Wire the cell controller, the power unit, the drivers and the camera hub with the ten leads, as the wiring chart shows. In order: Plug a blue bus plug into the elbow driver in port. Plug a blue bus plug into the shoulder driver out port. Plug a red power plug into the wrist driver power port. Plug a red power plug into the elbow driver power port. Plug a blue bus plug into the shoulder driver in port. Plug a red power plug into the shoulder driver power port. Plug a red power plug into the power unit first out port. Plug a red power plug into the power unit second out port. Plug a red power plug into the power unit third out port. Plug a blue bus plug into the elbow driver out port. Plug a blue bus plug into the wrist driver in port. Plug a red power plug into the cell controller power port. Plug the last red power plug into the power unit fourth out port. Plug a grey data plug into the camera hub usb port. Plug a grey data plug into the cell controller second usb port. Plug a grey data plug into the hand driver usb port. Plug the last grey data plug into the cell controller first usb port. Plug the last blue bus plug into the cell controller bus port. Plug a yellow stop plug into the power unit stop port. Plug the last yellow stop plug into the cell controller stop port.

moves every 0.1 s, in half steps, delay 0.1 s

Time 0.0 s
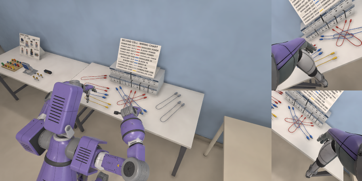C544 R493717407500600500533500594096t515488623i521606624m504606625r487607622e498675310 L406721465500600500467500406096t515512623i521394624m504394625r487393622e336714452

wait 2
R500502500 L500502500
Re503492499 Le497496498
Re503486499 Le493492496
Re504484500 Le493490496
Re504484500 Le491492495
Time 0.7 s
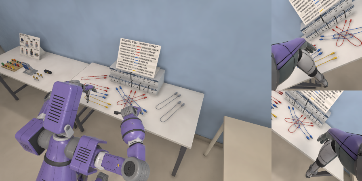C544 R493717407500600500533500594096t515488623i521606624m504606625r487607622e499673310 L406721465500600500467500406096t515512623i521394624m504394625r487393622e335713451

Re504480500 Le490488494
R500502500e506476501 L500502500e490488494
Re506474501 Le489486491
Re508474502 Le487484490
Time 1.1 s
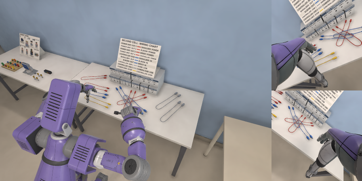C544 R493717407500600500533500594096t515488623i521606624m504606625r487607622e500668310 L406721465500600500467500406096t515512623i521394624m504394625r487393622e333710449

Re508472502 L500502500e487480490
Re510472503 Le487480490
R500502500e510472503 Le487480487
Re511474504 Le487478487
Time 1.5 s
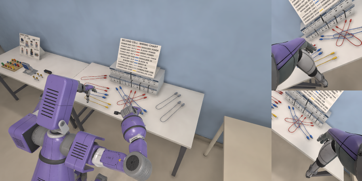C544 R493717407500600500533500594096t515488623i521606624m504606625r487607622e502662310 L406721465500600500467500406096t515512623i521394624m504394625r487393622e330705447

Re510476506 Le487478487
Re510480506 Le487476487
Re513482505 Le489476487
Re513486505 Le489474484
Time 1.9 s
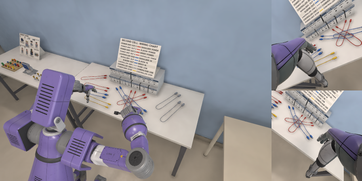C544 R493718407500600500533500594096t515488623i521606624m504606625r487607622e504658312 L406721465500600500467500406096t515512623i521394624m504394625r487393622e328700444

Re513488505 Le489472484
R500500500e513494505 Le490474485
Re511500502 L500500500e492478486
R500498500e509502501 Le494480487
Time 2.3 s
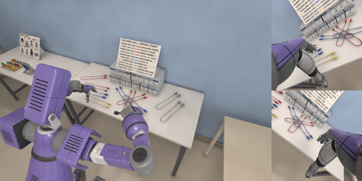C544 R493717407500600500533500594096t515488623i521606624m504606625r487607622e507657312 L406721465500600500467500406096t515512623i521394624m504394625r487393622e325695441

Re506502501 L500498500e494482490
R500498500e504502500 Le495486492
Re504504498 L500498500
R500496500
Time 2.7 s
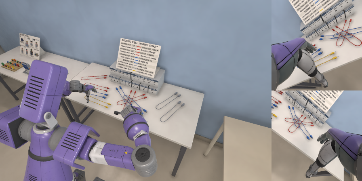C544 R493717407500600500533500594096t515488623i521606624m504606625r487607622e508657313 L406721465500600500467500406096t515512623i521394624m504394625r487393622e325692439

hold
R500498500
hold
hold
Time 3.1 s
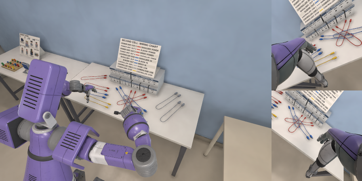C544 R493717407500600500533500594096t515488623i521606624m504606625r487607622e508657313 L406721465500600500467500406096t515512623i521394624m504394625r487393622e325692439

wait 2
Ri501500500r500492501
Ri502500500m501500500r500462496
Rm502500500r502437471
Ri502500500r502445450
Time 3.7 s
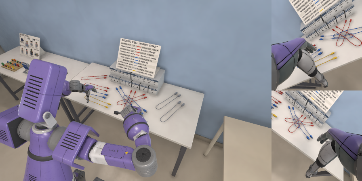C544 R493717407500600500533500594096t515488623i523605624m505606625r487568617e508657313 L406721465500600500467500406096t515512623i521394624m504394625r487393622e325692439

Rr503471453
Rr501495472
hold
Rr500501495
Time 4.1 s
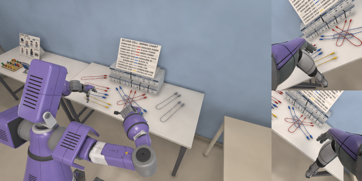C544 R493717407500600500533500594096t515488623i524605624m506606625r490540568e508657313 L406721465500600500467500406096t515512623i521394624m504394625r487393622e325692439

hold
Li501500500r500508501
Li502500500m501500500r500538496
Lm502500500r502563471
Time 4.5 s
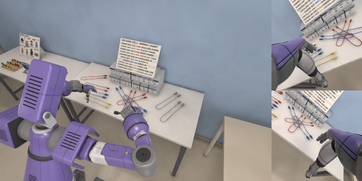C544 R493717407500600500533500594096t515488623i524605624m506606625r490540566e508657313 L406721465500600500467500406096t515512623i522395624m504394625r487406623e325691439

Li502500500r502555450
Lr503529453
Lr501505472
hold
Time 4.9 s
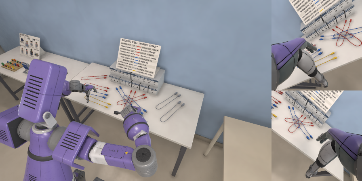C544 R493717407500600500533500594096t515488623i524605624m506606625r490540566e508657313 L406721465500600500467500406096t515512623i524395624m506394625r490460571e325691439

Lr500499495
hold
R504502500502502501500
R512506500501508503500e501508498
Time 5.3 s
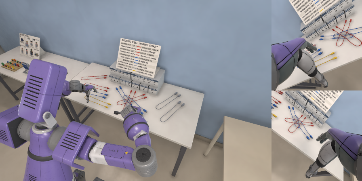C544 R493717407500600500533500594096t515488623i524605624m506606625r490540566e508657312 L406721465500600500467500406096t515512623i524395624m506394625r490459566e325691439

R520510502502512504500e502518497
R528518503504516505500e502526497 L500500500
R533522503503520507500e503528495
R535526507505524508500e503530502
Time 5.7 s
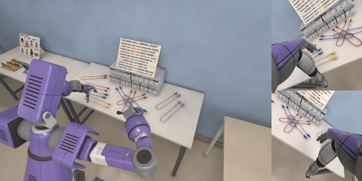C544 R499720408496600503544499590096t515488623i524605624m506606625r490540566e508662312 L406721465500600500467500406096t515512623i524395624m506394625r490459566e325691439

R535534507504524509500e504536505
R534538509502524508500e506536506
R533538515503524507500e505534515
R530544516503524507500
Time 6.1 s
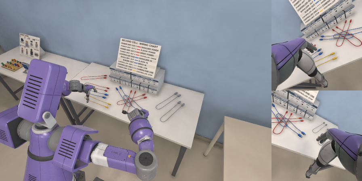C544 R506728410490599506560501580096t515488623i524605624m506606625r490540566e509669313 L406721465500600500467500406096t515512623i524395624m506394625r490459566e325692439

R526542518502522504500
R524540522502520501500e507534527
R522538522500516500500e508520530
R522530522501514498500e507508532
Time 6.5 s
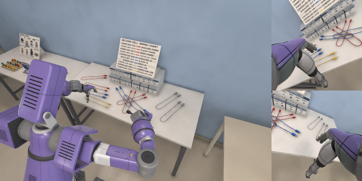C544 R511737415489599509570501571096t515488623i524605624m506606625r490540566e511675319 L406721465500600500467500406096t515512623i524395624m506394625r490459566e325691439

R521528519499514497500e505508531
R519524518500512496500e504506528
R515518514499508495500e504500521
R512512512499506495500
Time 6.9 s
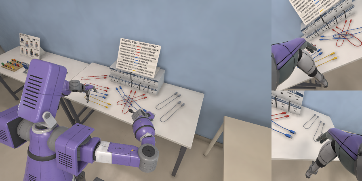C544 R515742418492599510576500565096t515488623i524605624m506606625r490540566e512676325 L406721465500600500467500406096t515512623i524395624m506394625r490459566e325691439

R509506508500504496500
R507504504
hold
hold
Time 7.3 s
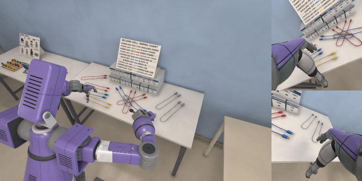C544 R517743420495599510577498563096t515488623i524605624m506606625r490540566e512677326 L406721465500600500467500406096t515512623i524395624m506394625r490459566e325691439

hold
Rt500505501i500491501m500494500 L482502503501490498500t500495501i500509501m500506500
Rt500511501i500486501m500489500 L462506505499478497500t500489501i500514501m500511500
Rt500511501i500486500m500488500 L437512509499472495500t500489501i500514500m500512500
Rt500513500i500489500m500488500 L417514514500470496500t500487500i500511500m500512500
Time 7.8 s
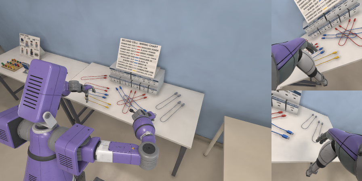C544 R517743420495599510577498563086t515495624i524594626m506598625r490540566e512677326 L401722466502600500477500403086t515505624i524406626m506402625r490459566e319692437

Rt500512500i500488500m500488500 L405514515500472496500t500488500i500512500m500512500
Rt500513500i500487500m500488500 L402516516499474497500t500487500i500513500m500512500
Rt500513500i500488500m500488500 L405516515499476497500t500487500i500512500m500512500e423488461
Rt500512500i500488500m500488500 L405516515501476498500t500488500i500512500m500512500e425482458
